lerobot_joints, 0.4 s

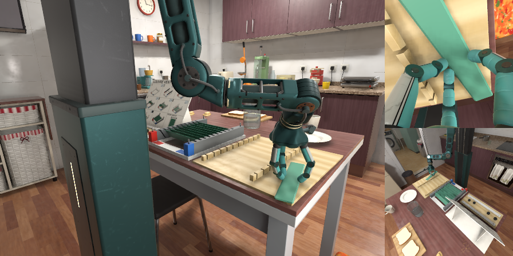R joints 53 2 85 40 -92 83, 319 -196 25, 0 0 -100, -72 -69 0, 27, tips 0 -11 154, 36 21 153, -11 6 153. Torso joints 788. Base. Camera -252 -448 322, 64 73 -26, 75 -66 -2
{"j1.pos": 52.6, "j2.pos": 2.4, "j3.pos": 84.7, "j4.pos": 39.9, "j5.pos": -91.7, "j6.pos": 83.2, "grip.pos": 18, "thumb_x.pos": 0.0, "thumb_y.pos": -10.9, "thumb_z.pos": 153.9, "index_x.pos": 36.5, "index_y.pos": 21.0, "index_z.pos": 153.0, "middle_x.pos": -10.6, "middle_y.pos": 6.1, "middle_z.pos": 153.3, "t1.pos": 788.4, "forward.pos": 0.0, "left.pos": 0.0, "turn_left.pos": 0.0}

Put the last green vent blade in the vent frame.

{"j1.pos": 52.6, "j2.pos": 2.6, "j3.pos": 84.0, "j4.pos": 39.6, "j5.pos": -91.5, "j6.pos": 83.0, "grip.pos": 6, "thumb_x.pos": 0.0, "thumb_y.pos": -1.6, "thumb_z.pos": 149.4, "index_x.pos": 29.3, "index_y.pos": 17.4, "index_z.pos": 151.0, "middle_x.pos": -1.6, "middle_y.pos": 1.4, "middle_z.pos": 148.6, "t1.pos": 788.2, "forward.pos": 0.0, "left.pos": 0.0, "turn_left.pos": 0.0}
